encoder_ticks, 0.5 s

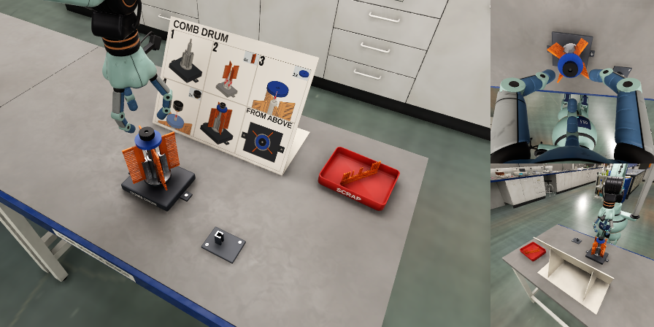R joints -19 23 88 -3 61 126, 495 170 231, 0 0 -100, -27 -96 0, 60, tips 0 -38 146, 33 19 146, -33 19 147. Torso joints 284. Base. Camera 163 -342 704, 55 41 -73, 60 -80 1
1830,2314,3051,2015,2746,3481,60,0,-38,146,33,19,146,-33,19,147,284,0,0,2048

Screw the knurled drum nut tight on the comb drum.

1873,2181,3134,2020,2796,3357,61,0,-39,146,33,19,146,-33,19,147,284,0,0,2048
